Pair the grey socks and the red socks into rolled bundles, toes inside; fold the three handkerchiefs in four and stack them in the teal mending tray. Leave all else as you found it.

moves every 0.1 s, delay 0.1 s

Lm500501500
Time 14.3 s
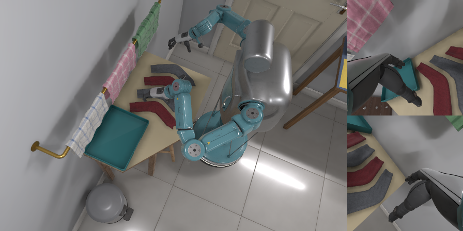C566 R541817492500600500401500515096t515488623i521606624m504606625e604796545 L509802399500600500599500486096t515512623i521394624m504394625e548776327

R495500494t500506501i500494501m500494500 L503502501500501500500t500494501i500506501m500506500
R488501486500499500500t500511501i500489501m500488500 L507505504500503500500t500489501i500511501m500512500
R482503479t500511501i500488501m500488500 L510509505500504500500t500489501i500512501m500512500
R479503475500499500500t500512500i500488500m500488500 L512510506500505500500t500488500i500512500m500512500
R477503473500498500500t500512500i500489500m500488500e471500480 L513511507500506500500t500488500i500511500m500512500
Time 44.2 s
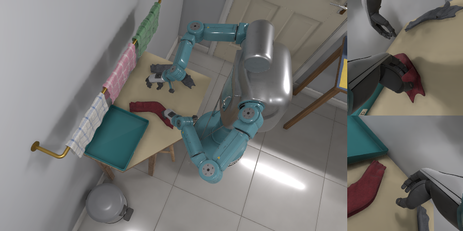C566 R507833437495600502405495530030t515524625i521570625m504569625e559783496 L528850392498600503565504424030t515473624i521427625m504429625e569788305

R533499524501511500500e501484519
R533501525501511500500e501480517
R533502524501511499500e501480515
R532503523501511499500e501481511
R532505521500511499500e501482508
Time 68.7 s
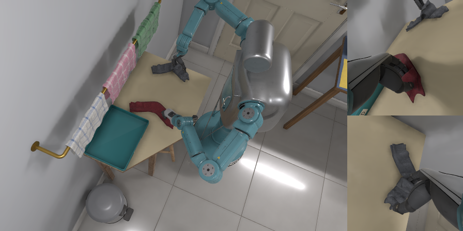C566 R545841473536583457447556563064t515508625i521586626m504589626e579761536 L528850392498600503565504424031t515474624i521427625m504429625e569788305

R505495494513500512500
R504495494513500512500
R504496495513500511500e485490479
R504497496513500511500e484491476
R503498497513500512500
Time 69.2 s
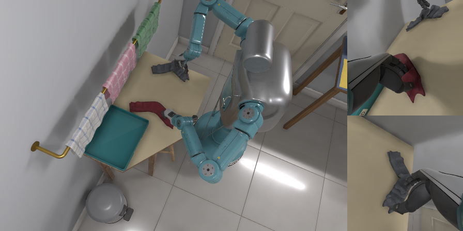C566 R546838471518596479438528573063t515508625i521586626m504586626e572756528 L528850392498600503565504424031t515474624i521427625m504429625e569788305

R503499497513500511500
R501499498508500507500
hold
hold
hold
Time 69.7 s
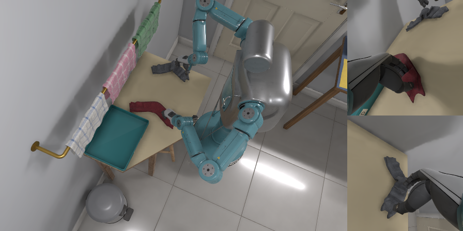C566 R547838470505600493436509576063t515508625i521586626m504586626e566755518 L528850392498600503565504424031t515474624i521427625m504429625e569788305

hold
hold
R501500499501495500500t500504500i500495500m500494500
R502500498502491500500t500510500i500490500m500489500
R503500497502488500500t500511500i500489500m500488500
R502500496502487501500t500511500i500488500m500489500
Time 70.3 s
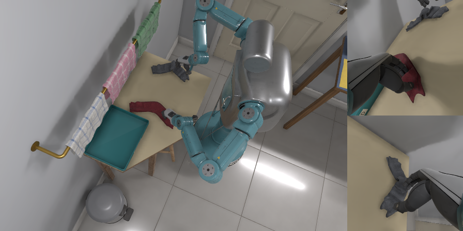C566 R547838470506600495430507571050t515514625i521579626m504578626e566754518 L528850392498600503565504424031t515474624i521427625m504429625e569788305

R502500497503486501500t500509500i500494500m500494500
R503501497503485501500t500503500i500495500m500496500
R503501496503484501500t500503500
R504501496503483501500t500503499i500496499m500498499
R504501496503483500500t500502500i500499500m500500499
